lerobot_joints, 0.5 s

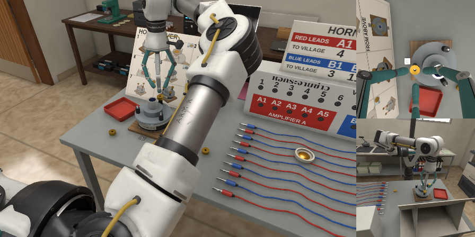R joints 138 17 -115 64 -57 92 78, 678 -32 960, -1 0 -100, -78 62 1, 33, tips 0 -23 199, 20 12 199, -20 12 199. Torso joints 154. Base. Camera 0 -333 1385, 75 25 -61, 32 -95 0
{"j1.pos": 137.9, "j2.pos": 17.3, "j3.pos": -114.8, "j4.pos": 63.6, "j5.pos": -56.8, "j6.pos": 92.1, "j7.pos": 78.4, "grip.pos": 19, "thumb_x.pos": 0.0, "thumb_y.pos": -23.2, "thumb_z.pos": 199.3, "index_x.pos": 20.2, "index_y.pos": 11.7, "index_z.pos": 199.3, "middle_x.pos": -19.7, "middle_y.pos": 11.5, "middle_z.pos": 199.3, "t1.pos": 153.5, "forward.pos": 0.0, "left.pos": 0.0, "turn_left.pos": 0.0}

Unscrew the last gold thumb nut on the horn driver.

{"j1.pos": 136.7, "j2.pos": 17.8, "j3.pos": -115.5, "j4.pos": 65.6, "j5.pos": -57.9, "j6.pos": 89.7, "j7.pos": 82.3, "grip.pos": 19, "thumb_x.pos": 0.0, "thumb_y.pos": -22.8, "thumb_z.pos": 199.3, "index_x.pos": 20.2, "index_y.pos": 11.6, "index_z.pos": 199.4, "middle_x.pos": -19.2, "middle_y.pos": 11.4, "middle_z.pos": 199.3, "t1.pos": 153.6, "forward.pos": 0.0, "left.pos": -0.1, "turn_left.pos": 0.0}
